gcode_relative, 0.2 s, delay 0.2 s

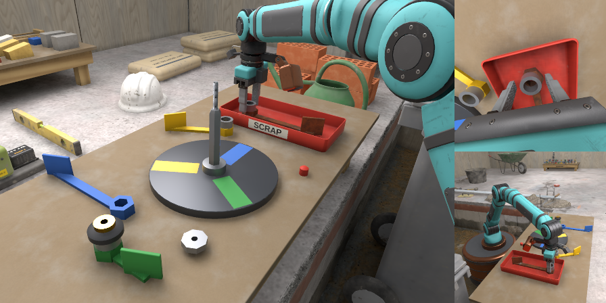R 886 -457 241, 0 0 -100, 10 -99 0, 60. Base. Camera 346 300 618, 55 -67 -50, -76 -65 3

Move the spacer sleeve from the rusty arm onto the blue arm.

G91 G1 X-0.1 Y0.1 Z-0.8 A0.0 B0.0 C0.0 S19.7
